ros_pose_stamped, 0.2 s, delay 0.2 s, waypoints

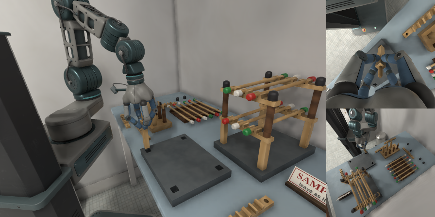R 126 -250 154, 1 -1 -100, 57 -82 2, 13, tips 0 -14 156, 15 0 156, 0 18 157, -17 0 157. Base. Camera -411 -436 431, 91 17 -37, 15 -98 -10
pose: {position: {x: 0.1259, y: -0.2505, z: 0.1541}, orientation: {x: 0.954, y: 0.300, z: 0.003, w: 0.008}}
gripper: {position: 0.0133}
thumb: {thumb_x: 0.0000, thumb_y: -0.0145, thumb_z: 0.1556}
index: {index_x: 0.0150, index_y: 0.0000, index_z: 0.1556}
middle: {middle_x: 0.0000, middle_y: 0.0178, middle_z: 0.1569}
ring: {ring_x: -0.0173, ring_y: 0.0000, ring_z: 0.1568}
base: {forward: 0.0000, left: 0.0000, turn_left: 0.000}

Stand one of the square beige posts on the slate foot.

pose: {position: {x: 0.1279, y: -0.2514, z: 0.1471}, orientation: {x: 0.956, y: 0.293, z: -0.024, w: 0.016}}
gripper: {position: 0.0000}
thumb: {thumb_x: 0.0000, thumb_y: 0.0058, thumb_z: 0.1434}
index: {index_x: -0.0148, index_y: 0.0000, index_z: 0.1355}
middle: {middle_x: 0.0000, middle_y: -0.0142, middle_z: 0.1358}
ring: {ring_x: 0.0146, ring_y: 0.0000, ring_z: 0.1353}
base: {forward: 0.0002, left: 0.0000, turn_left: 0.001}
